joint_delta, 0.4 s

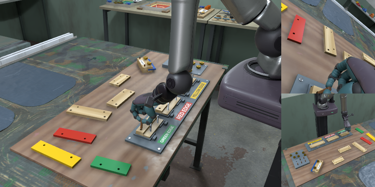R joints -34 51 16 128 55 -49 -14, 368 231 61, 6 0 -100, 100 -1 6, 0, tips 19 36 106, 19 54 108, 6 45 63, -10 43 56, -22 42 51. Torso joints 777. Base. Camera -96 808 602, 55 -67 -50, -77 -64 1

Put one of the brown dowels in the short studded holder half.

R479510495487535489472501t501506498i501494497m500499500r500499500l500500500 B500500500
